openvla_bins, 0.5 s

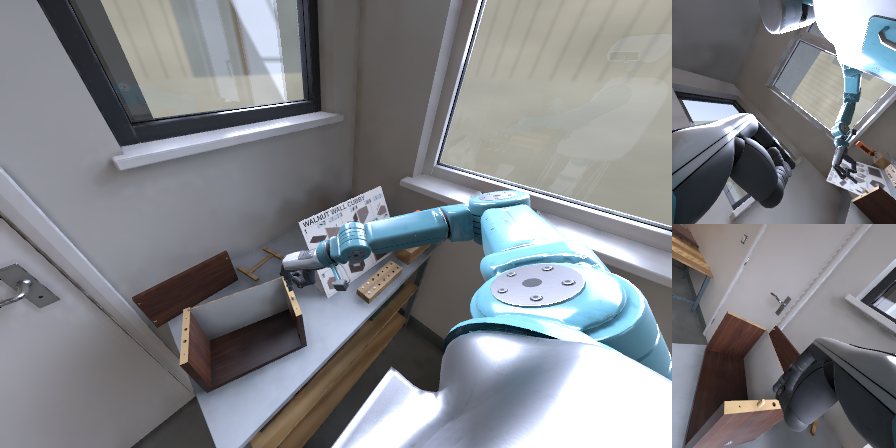R -116 164 590, -28 78 56, -94 -34 0, 0, tips 21 44 80, 17 48 125, 6 44 75. L -339 222 201, 39 -4 92, -36 91 20, 0, tips 21 -44 80, 17 -48 124, 6 -44 74. Base. Head -44 37. Camera 1491, 0 -80 -60

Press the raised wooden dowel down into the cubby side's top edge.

129 133 133 128 129 129 0 128 128 128 128 128 128 128 128 128 128 128 128 128 128 128 0 128 128 128 128 128 128 128 128 128 128 128 128 128 128
